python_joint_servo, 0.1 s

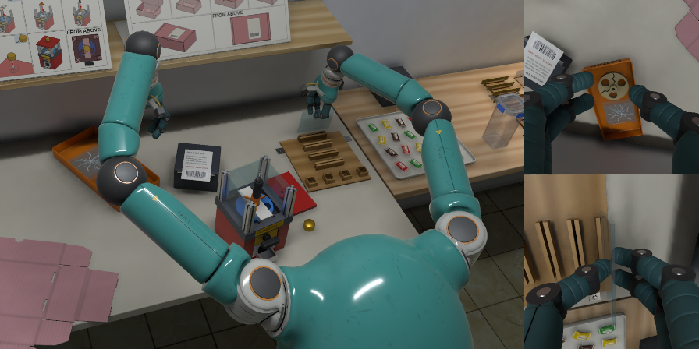R joints 128 51 -97 51 105 -74 26, 733 -219 125, 24 1 -97, 97 2 24, 0, tips 0 -8 145, 12 7 146, -12 6 146. L joints 139 74 -84 69 107 -109 -50, 578 324 292, 0 0 -100, -21 98 0, 31, tips 0 25 145, 12 -24 147, -12 -24 146. Torso joints 346. Base. Camera -531 587 1318, 63 -33 -70, -36 -93 12
right.servo_j([2.234, 0.883, -1.695, 0.898, 1.835, -1.289, 0.457])
right.gripper.move(0.000)
right.move_thumb(0.000, -0.008, 0.145)
right.move_index(0.012, 0.007, 0.146)
right.move_middle(-0.012, 0.006, 0.146)
left.servo_j([2.422, 1.290, -1.464, 1.208, 1.871, -1.901, -0.878])
left.gripper.move(0.031)
left.move_thumb(0.000, 0.025, 0.145)
left.move_index(0.012, -0.024, 0.147)
left.move_middle(-0.012, -0.024, 0.146)
torso.move(0.346)
base.move(0.000, 0.000, 0.000)

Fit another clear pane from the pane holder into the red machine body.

right.servo_j([2.303, 0.941, -1.686, 1.064, 1.823, -1.343, 0.564])
right.move_thumb(0.000, 0.007, 0.138)
right.move_index(0.012, -0.004, 0.141)
right.move_middle(-0.012, -0.005, 0.141)
left.move_thumb(0.000, 0.024, 0.145)
